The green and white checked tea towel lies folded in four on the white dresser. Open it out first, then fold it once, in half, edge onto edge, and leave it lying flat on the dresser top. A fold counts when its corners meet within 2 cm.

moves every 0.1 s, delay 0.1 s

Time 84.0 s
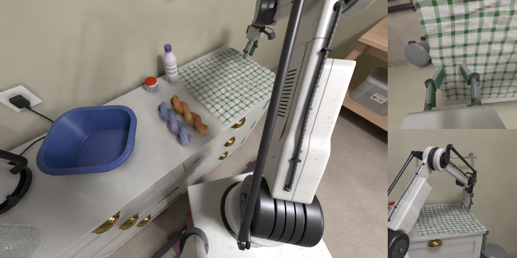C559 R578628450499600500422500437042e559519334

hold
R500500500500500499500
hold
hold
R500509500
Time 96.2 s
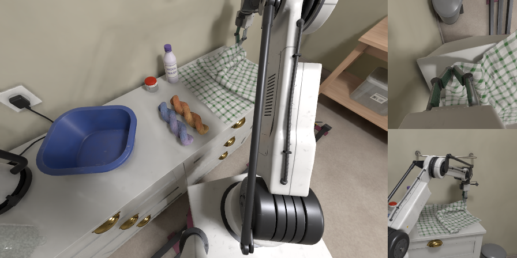C559 R567621471506600506559501419003e554532346

R480460451518491477500
R472464444518492478500
R464472443517492480500
R457480443516493482500
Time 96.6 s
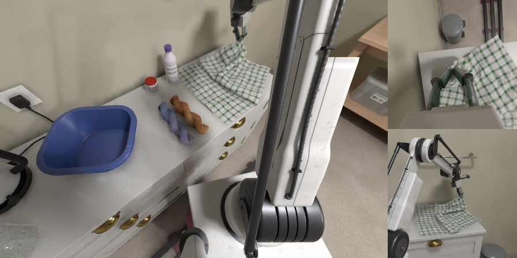C559 R562609459526593524566501425003e545509325

R452490445515494484500
R447498447514495486500
R445504449513495487500
R443508451513495487500
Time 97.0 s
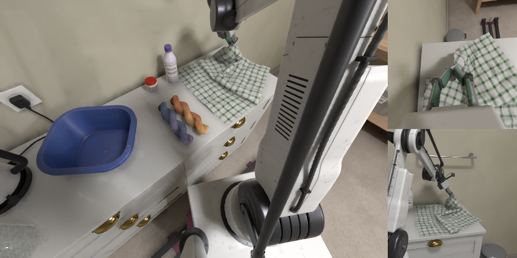C559 R546605440542580544572501430003e538497306

R444514452512496488500
R444520453512497489500
R445527456510497491500
R446532458509497492500
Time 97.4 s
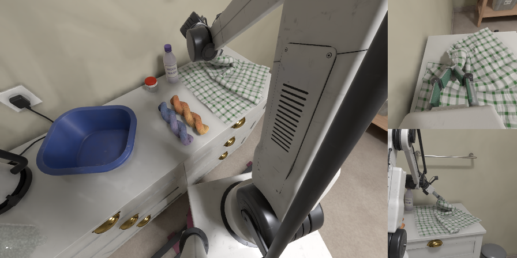C559 R528610425549566556575500434003e531494298

R449535462508498493500
R453536464507498493500
R461531471506499495500
R470525477504499496500
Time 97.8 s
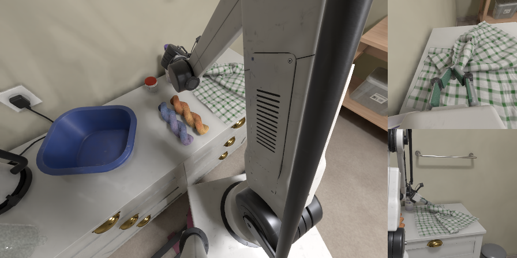C559 R512620413553556563577500436003e520498302

R481516485
hold
hold
hold
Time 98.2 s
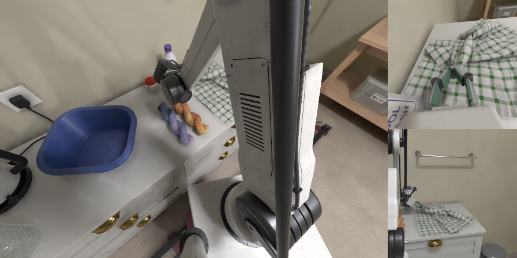C559 R506625408554553565577500436003e513502305

R499500500
hold
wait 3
R500500500500500500522
hold
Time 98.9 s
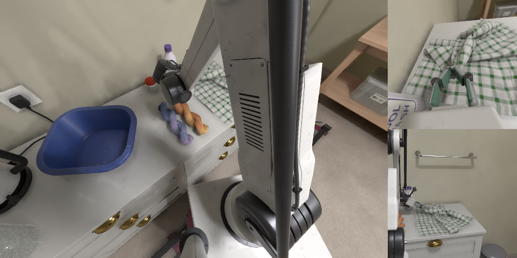C559 R505625408554553565577500436003e513502305

hold
hold
R500500500500500500520
R500498500
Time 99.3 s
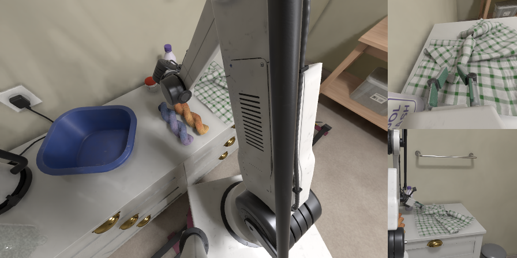C559 R505625408554553565577500436027e513502305

R500495500
R501487500
R502479500
R506472500494499505500
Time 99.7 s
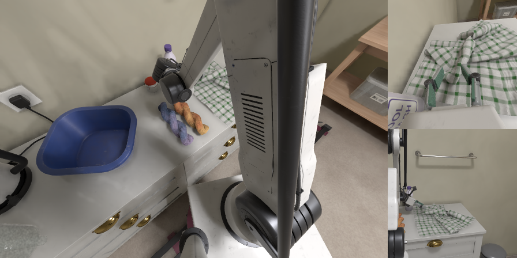C559 R505623408554553565577500436045e514501304

R512469499486498511496
R519469499478498517500
R524470500474498521496
R531475504474497522500
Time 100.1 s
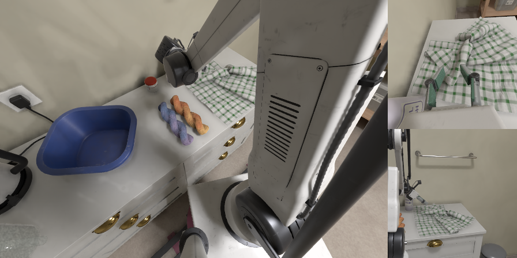C559 R509614408546569556578499437040e523494294

R538480509475497520500
R548489517479497517500
R556498524482498514500
R563505529484498512500
